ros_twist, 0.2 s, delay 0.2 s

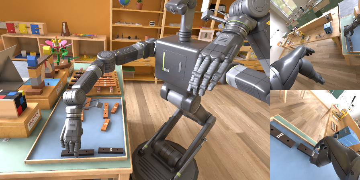R 666 7 27, -1 0 -100, 56 83 0, 17, tips 15 25 125, 15 69 126, 7 43 74, -10 40 66, -22 39 60. L 416 343 402, 0 0 -100, -100 0 0, 96, tips 15 12 123, 21 -106 124, 4 -106 125, -13 -107 122, -28 -104 102. Base. Camera 862 548 586, -60 -67 -44, -76 65 7

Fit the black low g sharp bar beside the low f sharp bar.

right_twist: {linear: {x: 0.001, y: -0.004, z: -0.002}, angular: {x: 0.00, y: 0.00, z: 0.00}}
right_gripper: {position: 0.017}
right_thumb: {thumb_x: 0.000, thumb_y: 0.000, thumb_z: 0.000}
right_index: {index_x: 0.000, index_y: 0.000, index_z: 0.000}
right_middle: {middle_x: 0.000, middle_y: 0.000, middle_z: 0.000}
right_ring: {ring_x: 0.000, ring_y: 0.000, ring_z: 0.000}
right_little: {little_x: 0.000, little_y: 0.000, little_z: 0.000}
left_twist: {linear: {x: 0.000, y: 0.000, z: 0.000}, angular: {x: 0.00, y: 0.00, z: 0.00}}
left_gripper: {position: 0.096}
left_thumb: {thumb_x: 0.000, thumb_y: 0.000, thumb_z: 0.000}
left_index: {index_x: 0.000, index_y: 0.000, index_z: 0.000}
left_middle: {middle_x: 0.000, middle_y: 0.000, middle_z: 0.000}
left_ring: {ring_x: 0.000, ring_y: 0.000, ring_z: 0.000}
left_little: {little_x: 0.000, little_y: 0.000, little_z: 0.000}
cmd_vel: {linear: {x: 0.000, y: 0.000}, angular: {z: 0.00}}
